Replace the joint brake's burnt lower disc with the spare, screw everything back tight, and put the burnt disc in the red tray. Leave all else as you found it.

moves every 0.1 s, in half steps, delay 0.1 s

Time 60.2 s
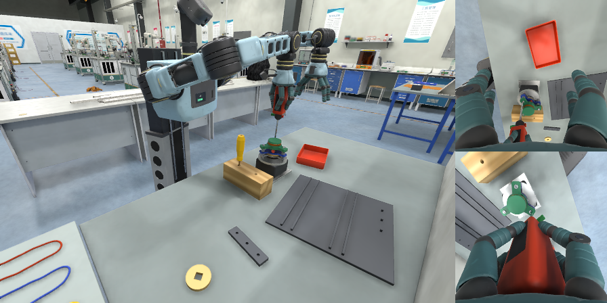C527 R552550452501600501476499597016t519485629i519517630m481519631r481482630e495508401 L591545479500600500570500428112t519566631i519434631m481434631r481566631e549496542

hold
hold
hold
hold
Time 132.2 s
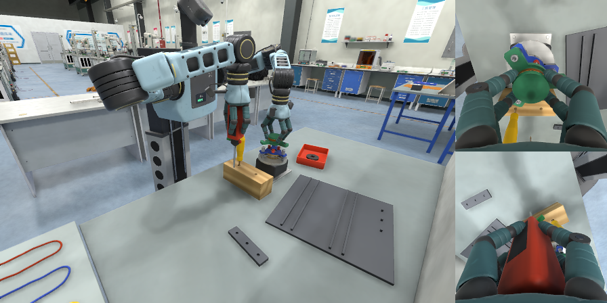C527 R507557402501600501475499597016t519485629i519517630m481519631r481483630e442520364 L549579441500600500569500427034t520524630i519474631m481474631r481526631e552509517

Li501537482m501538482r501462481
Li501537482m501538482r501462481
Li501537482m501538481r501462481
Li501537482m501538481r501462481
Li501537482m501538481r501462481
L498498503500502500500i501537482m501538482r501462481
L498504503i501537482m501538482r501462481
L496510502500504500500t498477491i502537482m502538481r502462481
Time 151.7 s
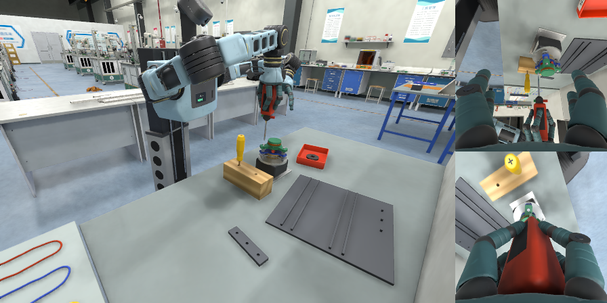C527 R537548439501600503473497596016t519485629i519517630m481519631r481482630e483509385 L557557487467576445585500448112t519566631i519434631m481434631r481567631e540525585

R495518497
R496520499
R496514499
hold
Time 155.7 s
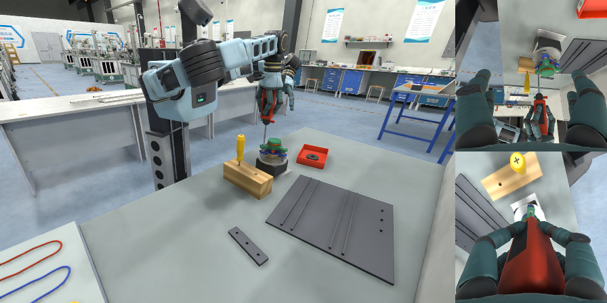C527 R538549438501600502466498594016t519485629i519517630m481519631r481483630e483510384 L558557487466576445585500448112t519566631i519434631m481434631r481567631e540525584

L509498457e529482462
R498496499 L520500433
L531500409
L536500391
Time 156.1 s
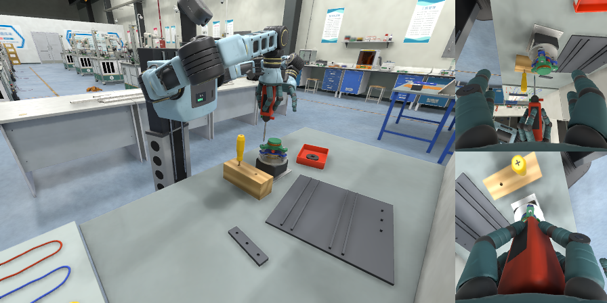C527 R537548438500600502466498594016t519485629i519517630m481519631r481483630e484509385 L561557478466577445585500447112t519566631i519434631m481434631r481567631e546522577

L537498379
L538498375
L539498373
R497496500 L540498371
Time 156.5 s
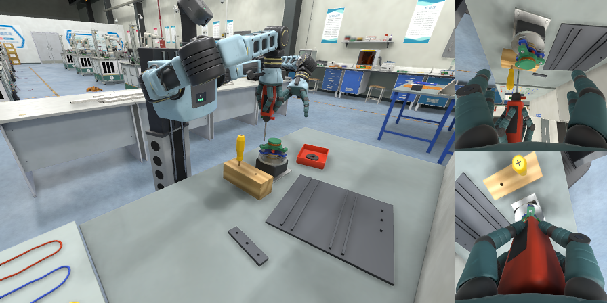C527 R537548438500600502466498594016t519485629i519517630m481519631r481483630e484509385 L568557458466577446585501447112t519566631i519434631m481434631r481567631e555520558

R497488498500502500500 L537498372
R497480493500504500500 L528498370498498499500
R496474478501508498500 L506498371e500496370
R497474463501512498500 L479498377e491494381
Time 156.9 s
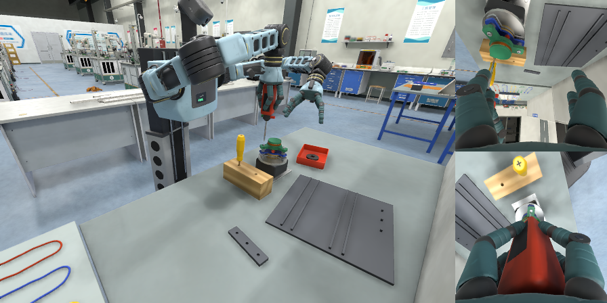C527 R537546437500600502468498595016t519485629i519517630m481519631r481483630e483508385 L573557437465577446585501447112t519566631i519434631m481434631r481567631e558519535

R496480458 L453498393
R497488463500508500500 L440498415
L442498451
R499496492 L450498481
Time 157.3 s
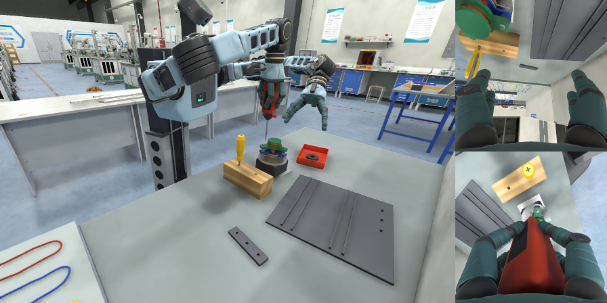C527 R537544431501600503473498596016t519485629i519517630m481519631r481482630e480508382 L565557421466577446585500447112t519566631i519434631m481434631r481567631e556518523

L460498504
L471500514
L479500512
L486500510
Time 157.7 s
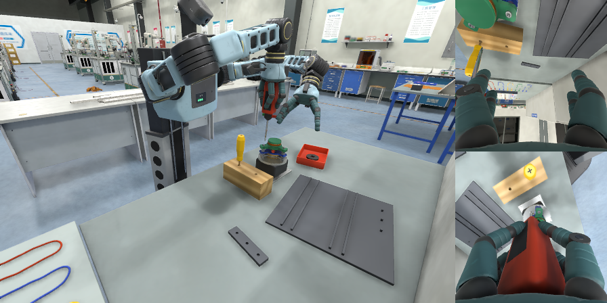C527 R537544431500600502473498596016t520485629i519517630m481519631r481483630e480508382 L560557422467577445585500448112t519566631i519434631m481437633r481567631e556517526

L497498500m500496498
L513498495m500499499r500499500
L534498500m500499499
L554500514
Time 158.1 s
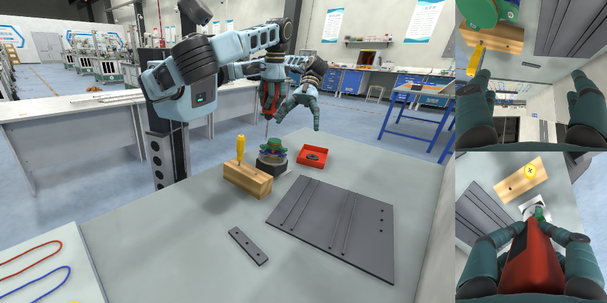C527 R537544430501600502473498596016t520485629i519517630m481519631r481482630e480508382 L562557422466576445585500448112t519566631i519434631m481434631r481566631e556517525

R497500498500494500500 L567500548
R495502494500486500500 L571498580
R491506489500474500500 L572498605
R487508484500464500500 L570498611
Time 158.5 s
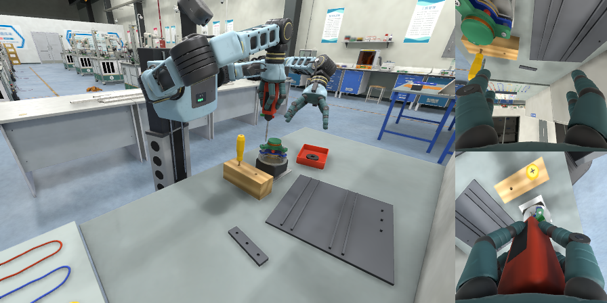C527 R537545429501600502467498594016t520485629i519517630m481519631r481482630e479509381 L574557432466576445585500448112t519566631i519434631m481434631r481566631e557519531

R486512478500458500500 L563498604
R485512472500456500500 L554500590
R485514472500454500500 L540500568
R485514472500454500500 L526500546
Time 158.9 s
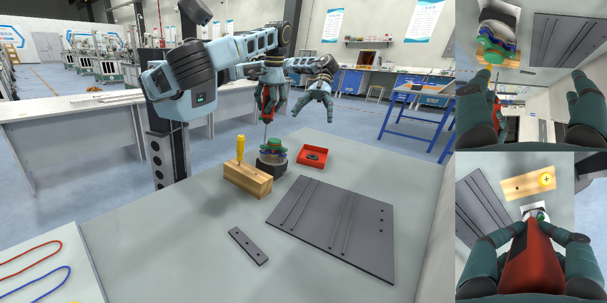C527 R535547425500600503445498583016t520485629i519517630m481519631r481482630e477512378 L584557447466576445585500448112t519566631i519434631m481434631r481566631e558521541

R484512474500454500500 L513498524
R484512474498454499500
R484512474498454499500
R485514472500454500500
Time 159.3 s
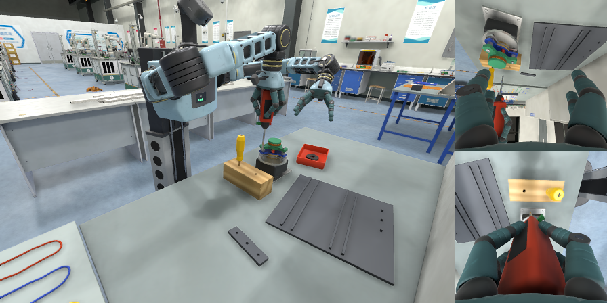C527 R533550421500600502425498566016t520485629i519517630m481519631r481482630e474515375 L586557450466576445585500448112t519566631i519434631m481434631r481566631e558521542

R485512472500456500500
R484512474500456500500
R486512475500454500500
R486512475500454500500
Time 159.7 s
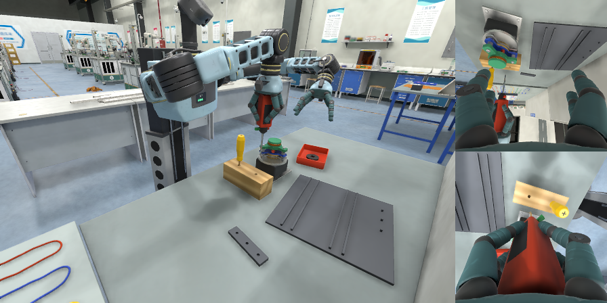C527 R531552416499600502410498544016t520485629i519517630m481519631r481482630e471517373 L586557450466576445585500448112t519566631i519434631m481434631r481566631e558521542

R486514475500454500500
R484512474498454499500
R484512474498454499500
R486512475500456500500
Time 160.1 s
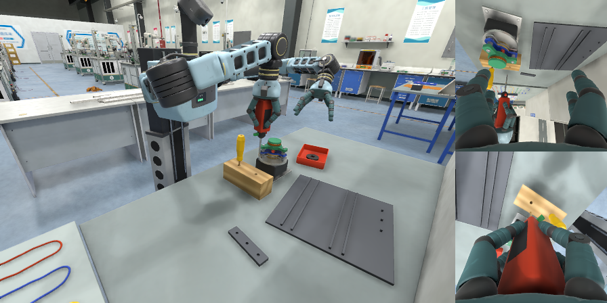C527 R529555412499600502402499519016t520485629i519517630m481519631r481482630e468520370 L586557450466576445585500448112t519566631i519434631m481434631r481566631e558521542

R488510479499464502500
R492506484500472500500
R494502491
R495500497500492500500
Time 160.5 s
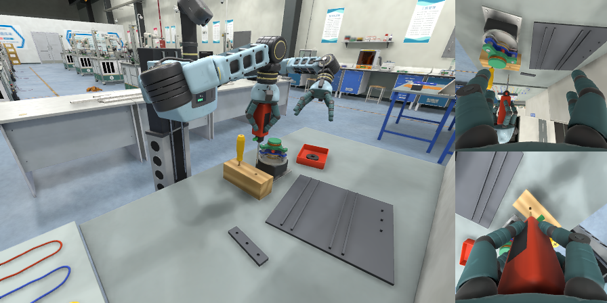C527 R528557408498600501400498500016t520485629i519517630m481519631r481482630e465522369 L585557450466576445585500448112t519566631i519434631m481434631r481566631e558521542

L498498503
hold
hold
hold
hold
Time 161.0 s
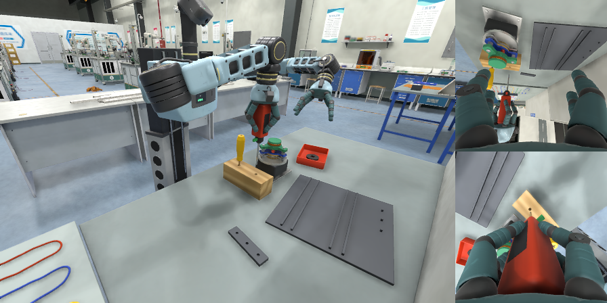C527 R527557408498600501400498499016t520485629i519517630m481519631r481482630e465522369 L586557450466576445585500448112t519566631i519434631m481434631r481566631e558521542

hold
R499496504 L498500503
hold
hold
L498498503
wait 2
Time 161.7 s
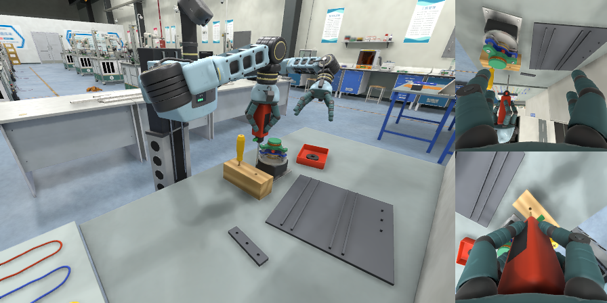C527 R528557409498600501400498499016t520485629i519517630m481519631r481482630e466522369 L586557451466576445585500448112t519566631i519434631m481434631r481566631e558521542

R497506500
R498518503
R498538503500498500500
R498554503e492514494
R499570502e492520494
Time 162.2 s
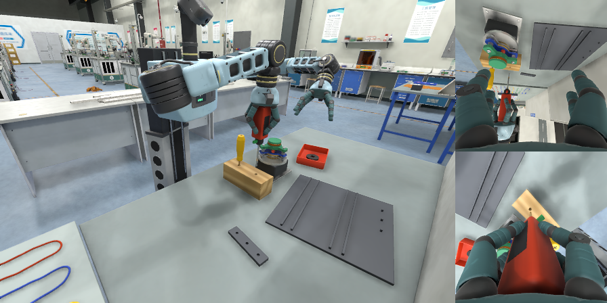C527 R528561409498600501400498499016t520485629i519517630m481519631r481482630e465524369 L586557451466576445585500448112t519566631i519434631m481434631r481566631e558521542

R497578500 Le499494494
R497582500
R497578500
R497564500
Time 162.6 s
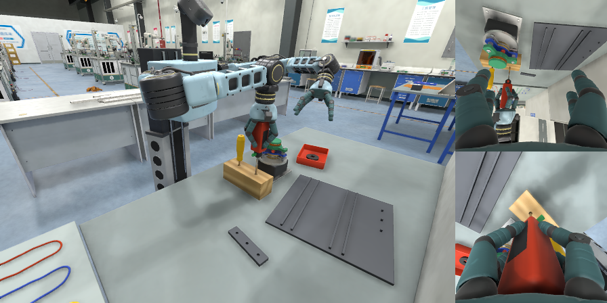C527 R528574409498600501400498499016t520485629i519517630m481519631r481482630e464528368 L586557451466576445585500448112t519566631i519434631m481434631r481566631e558520542

R499546502
R498524503
R498510503
hold
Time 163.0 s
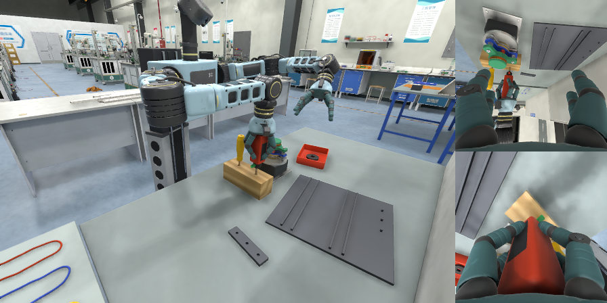C527 R528582409498600501400498499016t520485629i519517630m481519631r481482630e464530368 L586557451466576445585500448112t519566631i519434631m481434631r481566631e558520542

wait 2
Rt499515494i500476489m500475489r500524489
R497494500t500501500i500500499m500500501r500499500
R497486500t500498500i500502500m500502500r500498500
R497472500t500496500i500503500m500504500r500496500
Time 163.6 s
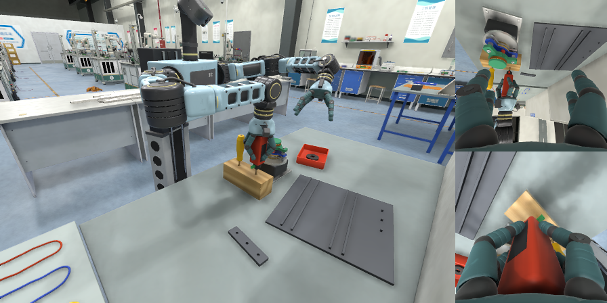C527 R528583409498600501400498499020t520484630i519519631m481521632r481481631e464530368 L586557451466576445585500448112t519566631i519434631m481434631r481566631e558520542

R499450502t499489500i500509500m500509499r500490500
R499426502t499477501i500521500m500521499r500479500
R498402503i500523499m500522498
R496386502500500500500t500489501i500513500m500512500r500489500
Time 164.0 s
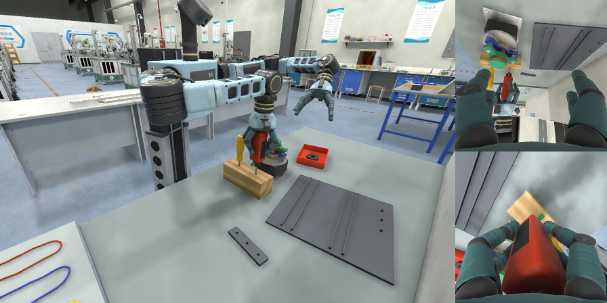C527 R528574409498600501400498499050t519467631i519532631m481534631r481467631e464527368 L586557451466576445585500448112t519566631i519434631m481434631r481566631e558520542

R497388500t500498500i500503500m500502500r500497500
R497398500
R499424502e510466510
R499448502m500498500e504468508
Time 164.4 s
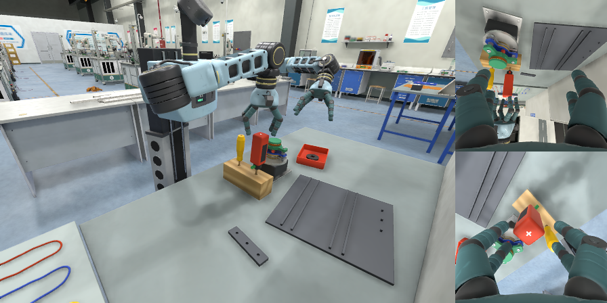C527 R528556409498600501400498499063t519461631i519540631m481540631r481461631e466520369 L586557451466576445585500448112t519566631i519434631m481434631r481566631e558520542

R497472500
hold
hold
hold
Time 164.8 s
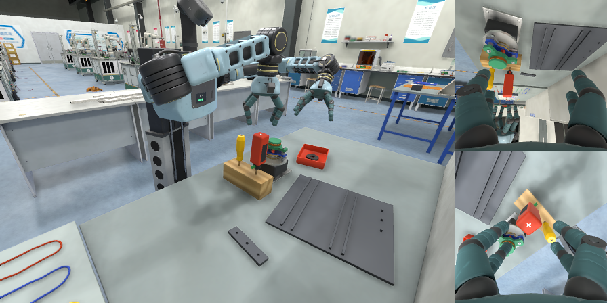C527 R528551409498600501400498499062t519461631i519540631m481539631r481461631e465517370 L586557451466576445585500448112t519566631i519434631m481434631r481566631e558520542

hold
hold
hold
hold
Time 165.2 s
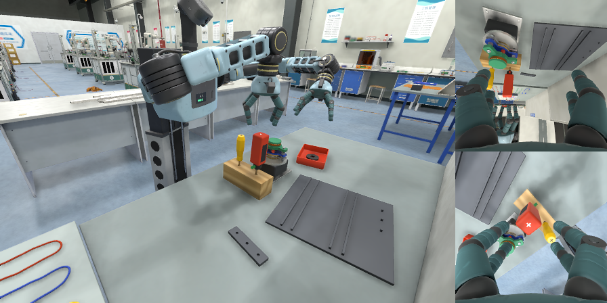C527 R528551409498600501400498499062t519461631i519540631m481539631r481461631e465517370 L586557451466576445585500448112t519566631i519434631m481434631r481566631e558520542

hold
hold
hold
hold
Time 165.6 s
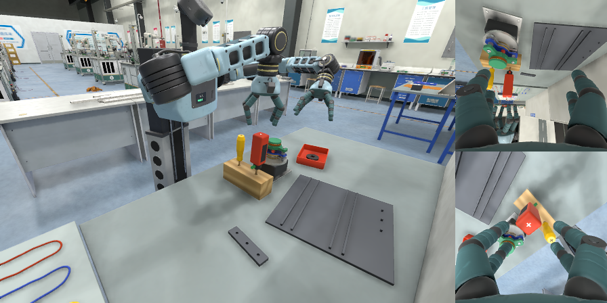C527 R527551409498600501400498499062t519461631i519540631m481539631r481461631e465517370 L586557451466576445585500448112t519566631i519434631m481434631r481566631e558520542

done
